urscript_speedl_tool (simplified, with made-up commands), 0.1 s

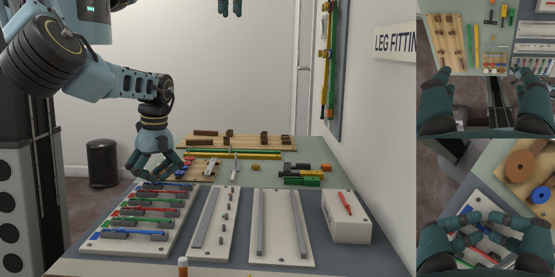R -128 305 876, -5 100 8, 84 0 54, 8, tips 19 -12 109, 19 12 109, -19 12 109, -19 -12 109. L 59 -93 1084, 0 100 0, -13 0 -99, 112, tips 19 66 131, 19 -66 131, -19 -66 131, -19 66 131. Base. Camera 316, 0 23 97, 100 1 0

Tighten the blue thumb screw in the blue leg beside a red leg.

right: speedl(in_tool([-0.003, -0.043, 0.003, 0.25, -0.05, -2.20]), a=5)
right: rq_move(238)
right: set_thumb([0.000, 0.000, 0.000])
right: set_index([0.000, 0.000, 0.000])
right: set_middle([0.000, 0.000, 0.000])
right: set_ring([0.000, 0.000, 0.000])
left: speedl(in_tool([0.000, 0.000, 0.000, 0.00, 0.00, 0.00]), a=5)
left: rq_move(0)
left: set_thumb([0.000, 0.000, 0.000])
left: set_index([0.000, 0.000, 0.000])
left: set_middle([0.000, 0.000, 0.000])
left: set_ring([0.000, 0.000, 0.000])
set_base([0.000, 0.000, 0.00])
